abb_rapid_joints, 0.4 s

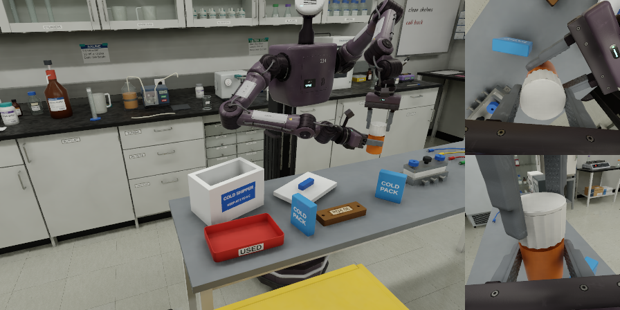R joints 36 56 -58 113 -19 11 -127, 495 -8 219, 34 91 -22, 94 -34 1, 54. L joints 135 0 -132 91 -47 44 -58, 497 -4 274, 0 0 -100, -85 -52 0, 56. Torso joints 801. Base. Camera 1179 -957 629, -82 41 -40, 46 89 -3
T_ROB_R: MoveAbsJ [36.3,55.5,-58.1,112.5,-19.0,11.5,-126.7], vmax, fine, tool0;
T_ROB_R: g_MoveTo 54.4;
T_ROB_L: MoveAbsJ [134.9,0.0,-132.4,90.9,-46.7,44.2,-57.6], vmax, fine, tool0;
T_ROB_L: g_MoveTo 56.2;
Set_torso [801.2];
Set_base [0.0,0.0,0.0];

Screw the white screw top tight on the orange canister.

T_ROB_R: MoveAbsJ [36.3,55.6,-58.2,112.5,-19.1,11.4,-126.8], vmax, fine, tool0;
T_ROB_R: g_MoveTo 44.8;
T_ROB_L: MoveAbsJ [135.0,-0.5,-132.9,91.0,-46.2,44.1,-105.0], vmax, fine, tool0;
T_ROB_L: g_MoveTo 46.5;
Set_torso [802.2];
